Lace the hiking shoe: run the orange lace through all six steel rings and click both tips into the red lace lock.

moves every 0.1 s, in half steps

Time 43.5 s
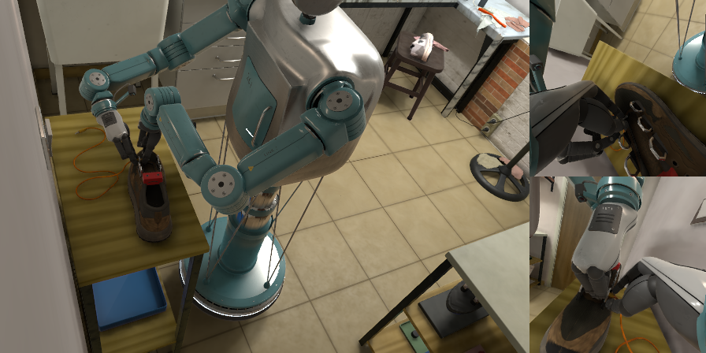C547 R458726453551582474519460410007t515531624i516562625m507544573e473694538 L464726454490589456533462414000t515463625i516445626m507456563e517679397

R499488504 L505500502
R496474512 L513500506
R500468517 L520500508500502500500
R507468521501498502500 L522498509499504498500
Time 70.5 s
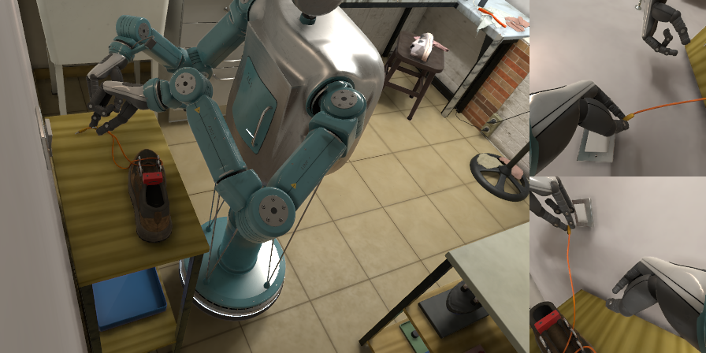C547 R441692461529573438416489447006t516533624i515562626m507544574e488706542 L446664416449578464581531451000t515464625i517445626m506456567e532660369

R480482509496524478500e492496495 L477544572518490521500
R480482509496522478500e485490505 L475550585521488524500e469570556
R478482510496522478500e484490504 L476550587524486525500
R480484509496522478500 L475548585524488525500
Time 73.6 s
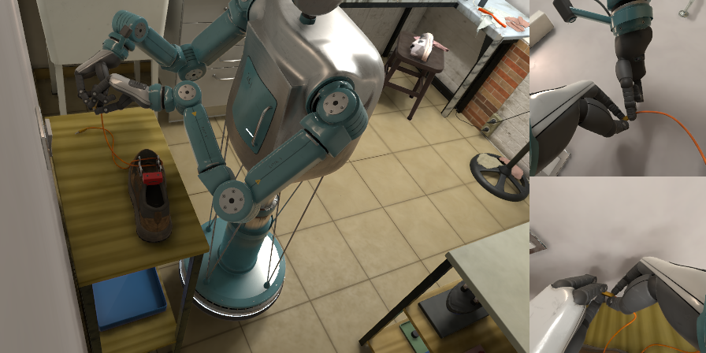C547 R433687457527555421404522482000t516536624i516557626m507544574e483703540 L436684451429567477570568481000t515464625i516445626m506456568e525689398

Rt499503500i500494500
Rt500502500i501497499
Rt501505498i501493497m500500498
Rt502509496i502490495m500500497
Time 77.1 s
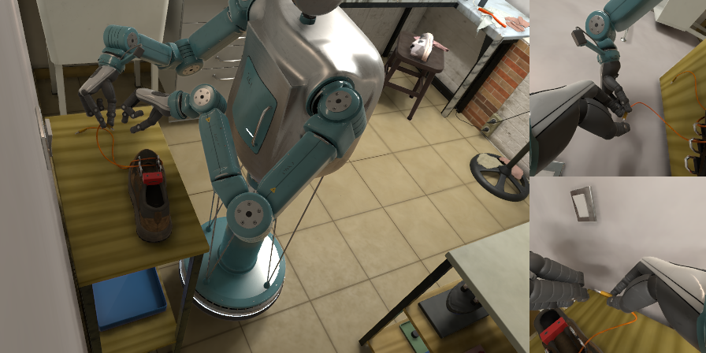C547 R441696451539571442421494439000t515537625i516554626m507544566e480700543 L457690447448583479575532443006t515468625i515438625m507457574e530677379

R518518485504470524500 L534528494485522476500
R517516483504470524500 L536528493485522476500
R517518483504470522500 L536528493485522476500
R517518483504468522500 L533528492483520476500
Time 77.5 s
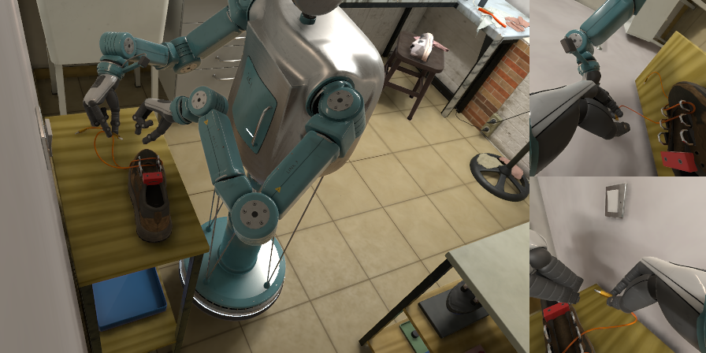C547 R445700448538580453438484423000t515537625i516554626m507544566e477698542 L465696445459588477569513428006t515468625i515438625m507457574e531672375

R520518484504468522500 L534528494483520476500
R522518486504470524500 L532528495485522476500
R528520488502472525500 L534528494485522476500
R535524490501474527500 L534528494485522476500
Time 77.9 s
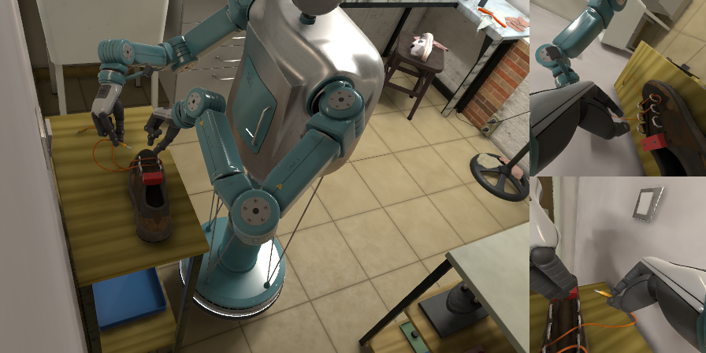C547 R449704445533587463460478411000t515537625i516554626m507544566e476697541 L473702443471591472557493418006t515468625i515438625m507457574e531668373

R547528494500478530500 L534528494482522474500
R555532499496484531500 L534528494483522476500
R559532504493492528500 L535528496485522476500
R556526508494498524500 L533526497486520478500
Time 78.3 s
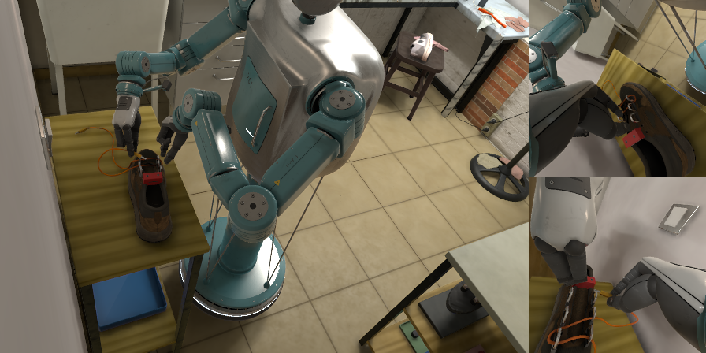C547 R459711445518592465477469408000t515537625i516554626m507544566e481701545 L481708442481592464541474412006t515468625i515438625m507457574e529666374

R543518506496500518500 L525520498488516483500
R527512505498500511500 L516514498491510488500
R513506502 L508508497
hold
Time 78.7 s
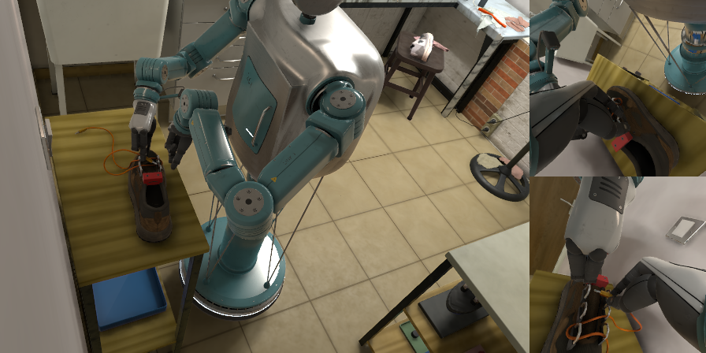C547 R465713445509592463480465409000t515537625i516554626m507544566e487705548 L485711441487591460531465411006t515468625i515438625m507457574e527666375

hold
hold
hold
hold
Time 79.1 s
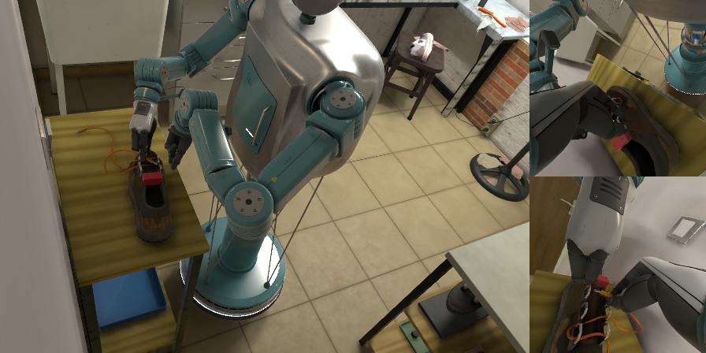C547 R465714445509592463480465408000t515537625i516554626m507544566e487705548 L485711441487591460531465411006t515468625i515438625m507457574e527666375

hold
hold
hold
R503508497497494499500 L499502504
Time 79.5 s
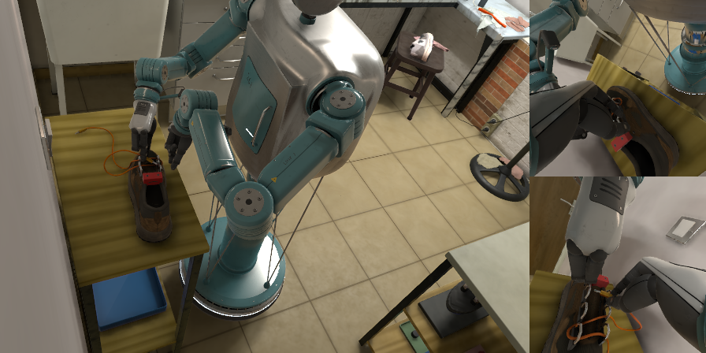C547 R466714445509592463480465408000t515537625i516554626m507544566e486705548 L484711441487591460531465411006t515468625i515438625m507457574e527666375

R507516491497488497500 L500506511
R507518491498484494500 L497508516
R507514491499482492500 L495510517499500503500
R507510491499478492500 L495512515e489502510
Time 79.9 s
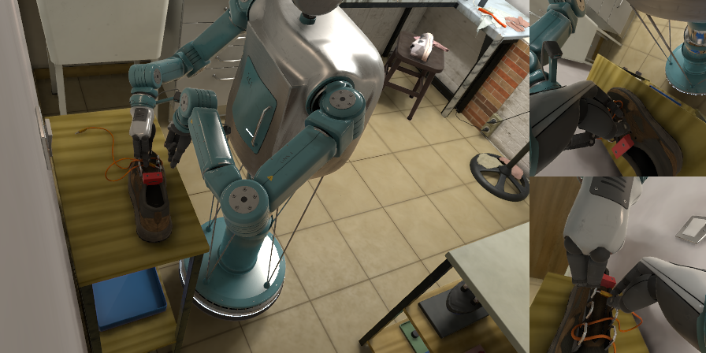C547 R467717443518591463490464407000t515537625i516554626m507544566e485704547 L484713444486590459531465412006t515468625i515438625m507457574e525667377

R507506491499478492500 L496514512499500503500
R505506492499478492500 L493512505
R505504492499478492500 L493514498
R506504494499478492500 L492512496
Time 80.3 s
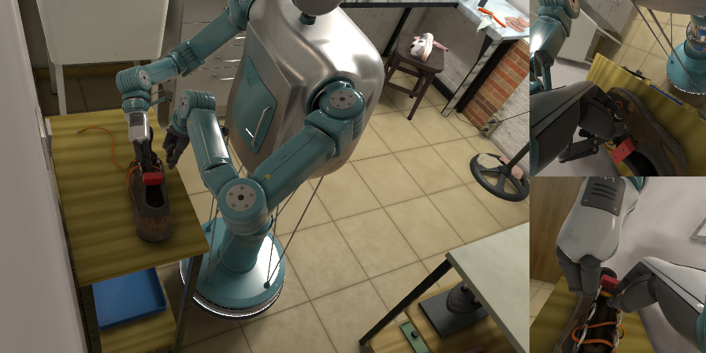C547 R469718442529590466503464407000t515537625i516554626m507544566e481702543 L482716445485590459531465412006t515468625i515438625m507457574e524668378

R506504494501478491500 L494510494
R509504495501478491500 L494510494
R511502496501478491500 L491512493
R514502497502480493500 L493512492
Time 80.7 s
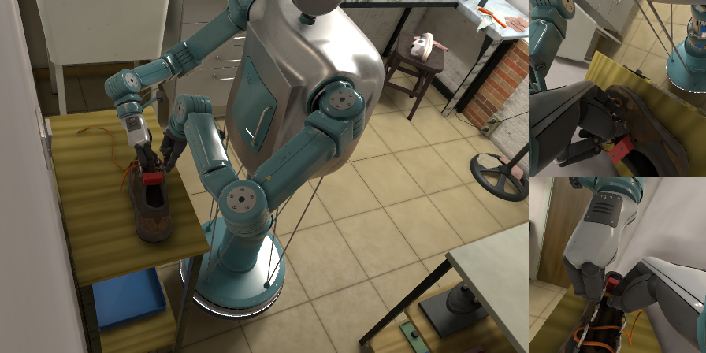C547 R472719441539588472515464408000t515537625i516554626m507544566e479699538 L481718444485590459531465412006t515468625i515438625m507457574e525669378

R515502499501484496500 L494510494
L496508495
R504500501500496500500 L497506497
hold
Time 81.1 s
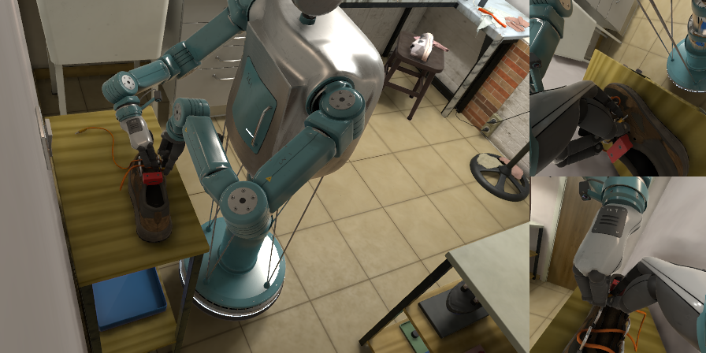C547 R473719441542587475520464409000t515537625i516554626m507544566e478699536 L480720443485590459531465412006t515468625i515438625m507457574e526669378

R500500500
hold
hold
Lt500497500i500501501
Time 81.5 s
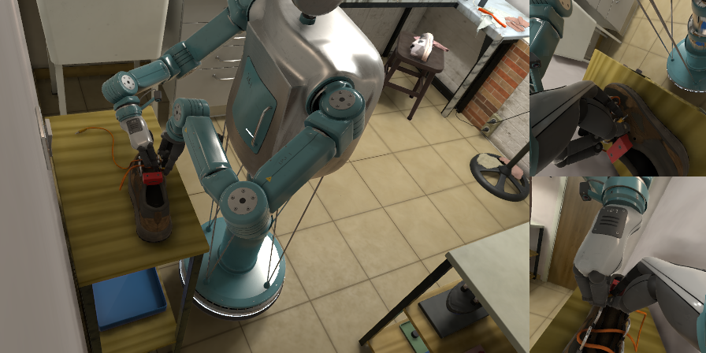C547 R473719441542587475521464409000t515537625i516554626m507544566e478699536 L480720443485590459531465412006t515468625i515438625m507457574e526669378

Lt500494500i501504501
Li501505500
Lt500494500i501508500
Lt500495500i501507500
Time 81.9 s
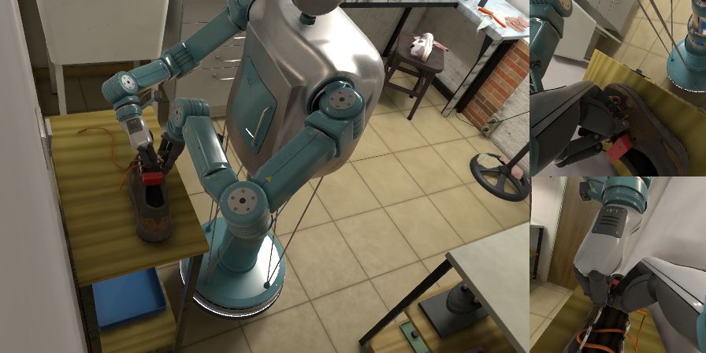C547 R473719441542587475521464409000t515537625i516554626m507544566e478699536 L480720443485590459531465412000t515463625i516442626m506457574e526669378

Lt500498499i500504499
Lt500494497i501506497m500500499
Lt501490496i501509496m500500497
hold
